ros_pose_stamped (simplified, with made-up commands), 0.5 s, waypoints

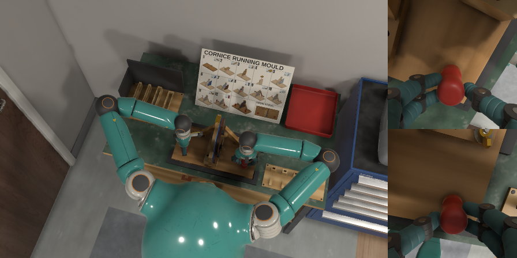R 364 -112 78, 1 -2 -100, 29 -96 2, 23, tips 0 -21 145, 12 20 146, -12 19 146. L 361 166 78, -1 3 -100, -93 -36 0, 23, tips 0 20 145, 12 -20 146, -12 -20 146. Base. Camera -292 -128 1718, 41 15 -90, 28 -96 -3
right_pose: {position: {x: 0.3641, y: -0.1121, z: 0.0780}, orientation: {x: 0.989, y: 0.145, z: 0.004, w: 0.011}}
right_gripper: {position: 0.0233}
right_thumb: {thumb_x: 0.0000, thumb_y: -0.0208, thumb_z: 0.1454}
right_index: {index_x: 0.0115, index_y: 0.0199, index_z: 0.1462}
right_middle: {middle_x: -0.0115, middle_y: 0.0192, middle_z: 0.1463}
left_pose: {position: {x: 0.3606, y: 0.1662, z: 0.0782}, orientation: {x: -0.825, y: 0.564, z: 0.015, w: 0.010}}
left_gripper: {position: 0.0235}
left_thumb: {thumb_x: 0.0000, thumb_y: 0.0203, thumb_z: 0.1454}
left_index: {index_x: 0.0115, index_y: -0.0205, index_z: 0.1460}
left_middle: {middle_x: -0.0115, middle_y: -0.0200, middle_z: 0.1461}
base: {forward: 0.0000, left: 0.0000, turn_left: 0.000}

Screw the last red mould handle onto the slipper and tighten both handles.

right_pose: {position: {x: 0.3636, y: -0.1142, z: 0.0763}, orientation: {x: 0.989, y: 0.144, z: 0.003, w: 0.013}}
right_gripper: {position: 0.0086}
right_thumb: {thumb_x: 0.0000, thumb_y: -0.0075, thumb_z: 0.1410}
right_index: {index_x: 0.0115, index_y: 0.0108, index_z: 0.1432}
right_middle: {middle_x: -0.0115, middle_y: 0.0104, middle_z: 0.1436}
left_pose: {position: {x: 0.3607, y: 0.1683, z: 0.0770}, orientation: {x: -0.416, y: 0.909, z: 0.006, w: 0.016}}
left_gripper: {position: 0.0084}
left_thumb: {thumb_x: 0.0000, thumb_y: 0.0086, thumb_z: 0.1414}
left_index: {index_x: 0.0115, index_y: -0.0110, index_z: 0.1430}
left_middle: {middle_x: -0.0115, middle_y: -0.0118, middle_z: 0.1436}
base: {forward: 0.0000, left: 0.0001, turn_left: 0.000}
